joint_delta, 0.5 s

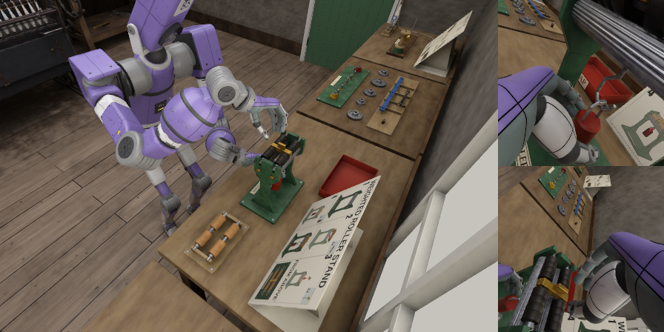R joints 111 13 -46 85 -102 82 145, 567 74 317, 39 11 -91, -4 99 10, 24, tips 15 27 124, 21 66 125, 4 66 125, -12 67 122. L joints 49 -1 -34 105 -52 -93 127, 583 112 83, 85 -2 -53, -3 -100 0, 51, tips 15 -14 124, 21 -80 125, 4 -80 125, -12 -81 122. Torso joints 378. Base. Camera 955 -413 835, -47 49 -73, 70 72 3

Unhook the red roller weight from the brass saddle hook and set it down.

R500500500500500500500499t500500500i500499500m500500500r500500500 L499500500501500500500483t500493500i500510500m500510500r500510500
